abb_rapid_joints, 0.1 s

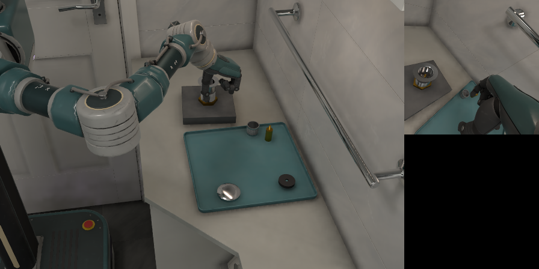R joints 100 44 -98 107 69 -62 50, 579 -70 162, -1 -1 -100, 94 33 -1, 40, tips 15 7 124, 15 80 126, 6 44 74, -10 40 66, -21 39 60. Torso joints 629. Base. Camera 378 -1001 879, 12 73 -67, 99 -15 1
MoveAbsJ [100.0,44.2,-97.5,106.6,69.2,-61.8,49.8], vmax, fine, tool0;
g_MoveTo 40.0;
Set_thumb [15.3,6.7,124.4];
Set_index [15.4,79.6,125.6];
Set_middle [6.0,43.8,74.3];
Set_ring [-10.1,40.3,66.1];
Set_little [-21.2,39.2,59.9];
Set_torso [628.6];
Set_base [0.0,0.0,0.0];

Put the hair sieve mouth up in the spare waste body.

MoveAbsJ [96.4,40.3,-99.3,97.0,68.7,-55.6,44.8], vmax, fine, tool0;
g_MoveTo 30.6;
Set_thumb [15.3,12.7,124.4];
Set_index [15.4,72.6,124.6];
Set_middle [6.0,43.8,73.3];
Set_ring [-10.1,40.3,65.8];
Set_little [-21.2,39.2,58.9];
Set_torso [626.9];
Set_base [0.0,-0.2,0.0];
